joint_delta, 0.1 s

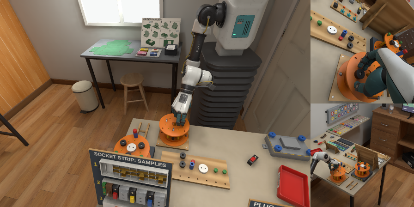R joints 5 10 118 -6 -89 25, 436 -313 111, -1 0 -100, 91 -42 0, 36, tips 14 22 124, 24 71 125, 7 73 125, -10 40 59, -22 40 53. Torso joints 387. Base. Camera 978 -398 685, -76 -6 -65, -5 100 -4

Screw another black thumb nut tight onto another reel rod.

R501500500501500499498t501501500i500499500m500499500r500501505l501500505 B500500500
